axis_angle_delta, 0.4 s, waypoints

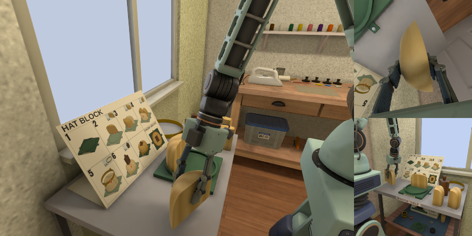R 371 92 113, 14 34 -93, -93 36 0, 56. Base. Camera 249 442 496, 36 -83 -43, -91 -41 2

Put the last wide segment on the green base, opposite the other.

position: 2.4 0.4 1.6; rotation: 0.02 0.01 -1.00 22.2; gripper: 4.8
base: 0.0 0.0 0.0
